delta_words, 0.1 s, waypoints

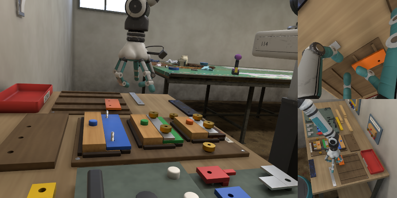R -44 137 741, 0 100 -1, -97 0 -25, 39, tips 0 -27 132, 112 -37 129, 16 23 133, -16 22 133, -111 -36 130. Base. Camera 195, 2 23 97, 100 -8 0

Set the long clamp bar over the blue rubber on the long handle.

R right 10 away 80 tipaway 1 cw 1t500500500i500501500m500499500r499501500l498500498 B500500500
